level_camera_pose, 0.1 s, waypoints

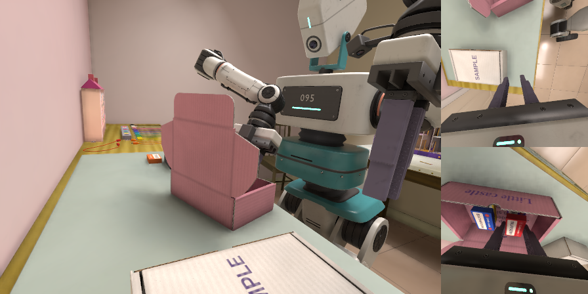R 36 214 513, -38 85 -37, 69 0 -72, 48. L 213 100 271, -14 98 -10, 81 17 56, 32. Base. Camera 1072, 1 21 98, 100 -6 0
R509554378462585463569500428048 L553525318486598490581517556032 B500500500

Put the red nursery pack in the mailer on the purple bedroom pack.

R509556378461585464569501428044
